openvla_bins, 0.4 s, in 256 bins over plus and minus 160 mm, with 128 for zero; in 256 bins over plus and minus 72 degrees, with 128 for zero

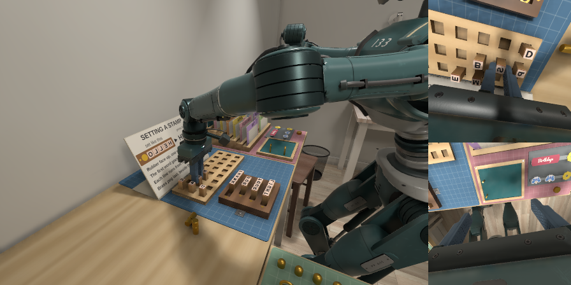R 275 -179 786, 1 91 40, 38 -38 84, 110. L -51 105 625, 1 91 41, -47 36 -80, 15. Base. Camera 387, -1 -91 -40

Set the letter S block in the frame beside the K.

128 128 128 128 128 128 255 129 112 121 128 128 128 0 128 128 128
